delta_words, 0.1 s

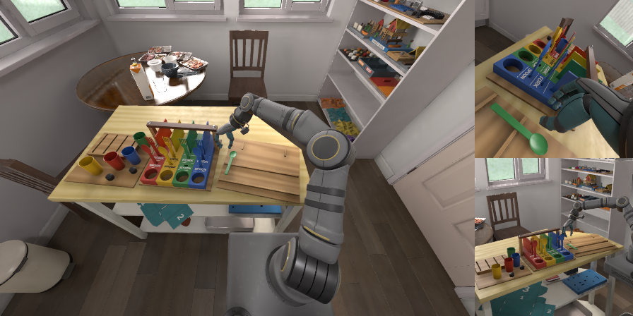R -52 533 489, 2 98 -19, -98 6 21, 25, tips 13 21 104, 18 59 105, 3 58 105. Base. Head 0 52. Camera 644, 0 78 62, 100 0 0

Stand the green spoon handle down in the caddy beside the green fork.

R right 21 down 24 near 8 tipnear 6 cw 1 open 1t500500500i500500500m500500501 B500500500
